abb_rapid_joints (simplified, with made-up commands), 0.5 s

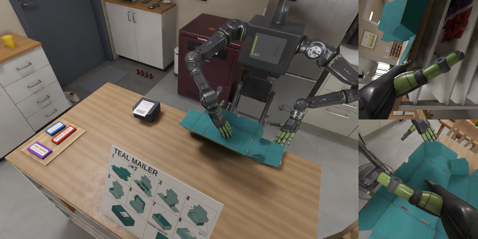R joints 70 24 -79 70 90 -81 -43, 487 -101 879, -17 -34 -92, -3 94 -34, 96, tips 123 19 41, 27 144 97, 4 154 101, -18 145 97, -38 123 85. L joints 7 70 -63 130 -24 -57 60, 344 284 811, 35 34 -87, -88 45 -17, 96, tips 123 -19 41, 27 -143 98, 7 -151 105, -17 -144 98, -38 -123 85. Torso joints 459. Base. Camera 1264 99 1702, -62 -33 -71, -50 87 3
T_ROB_R: MoveAbsJ [69.6,23.6,-78.7,70.5,90.2,-81.0,-43.1], v10, fine, tool0;
T_ROB_R: g_MoveTo 96.0;
T_ROB_R: Set_thumb [123.2,19.0,41.2];
T_ROB_R: Set_index [26.6,144.0,96.6];
T_ROB_R: Set_middle [3.7,154.5,100.7];
T_ROB_R: Set_ring [-17.8,144.7,97.1];
T_ROB_R: Set_little [-38.3,123.1,84.5];
T_ROB_L: MoveAbsJ [7.2,69.9,-62.6,130.2,-24.2,-57.4,59.6], v10, fine, tool0;
T_ROB_L: g_MoveTo 96.0;
T_ROB_L: Set_thumb [123.3,-18.9,41.1];
T_ROB_L: Set_index [26.8,-143.2,97.6];
T_ROB_L: Set_middle [6.8,-150.8,104.6];
T_ROB_L: Set_ring [-17.3,-144.4,98.2];
T_ROB_L: Set_little [-38.0,-123.4,84.7];
Set_torso [459.3];
Set_base [0.0,0.0,0.0];

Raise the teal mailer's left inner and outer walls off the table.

T_ROB_R: MoveAbsJ [69.9,21.9,-80.3,68.1,89.0,-82.3,-42.7], v20, fine, tool0;
T_ROB_R: Set_index [26.5,144.0,96.6];
T_ROB_R: Set_middle [7.3,149.3,106.3];
T_ROB_R: Set_ring [-18.0,144.7,97.0];
T_ROB_R: Set_little [-38.3,123.0,84.6];
T_ROB_L: MoveAbsJ [20.4,68.4,-60.5,131.6,-4.6,-58.7,48.5], v150, fine, tool0;
T_ROB_L: Set_thumb [123.8,-18.9,41.2];
T_ROB_L: Set_index [26.7,-146.2,93.6];
T_ROB_L: Set_middle [2.3,-148.6,105.5];
T_ROB_L: Set_ring [-18.9,-147.4,92.8];
Set_base [-0.8,0.0,0.1];
